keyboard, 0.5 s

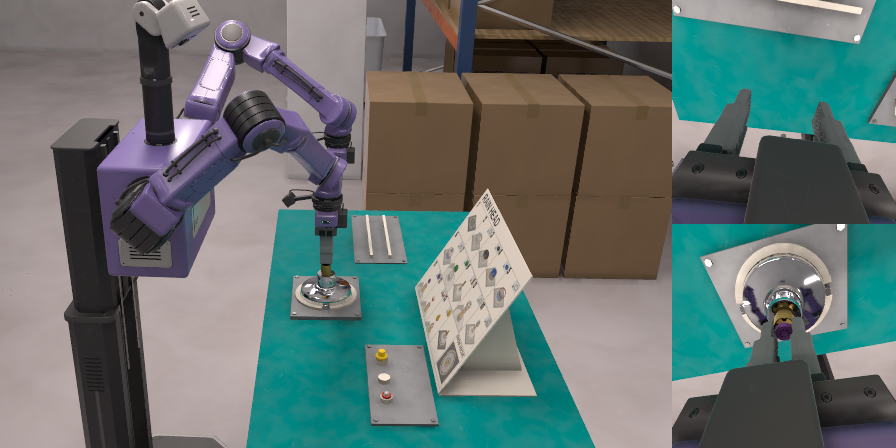R -6 823 1618, 0 100 0, -4 0 -100, 18. L 16 781 1918, 0 100 0, -4 0 -100, 66. Base. Camera 937, 1 42 91, 100 -2 0

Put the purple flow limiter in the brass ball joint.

R> f7 x6
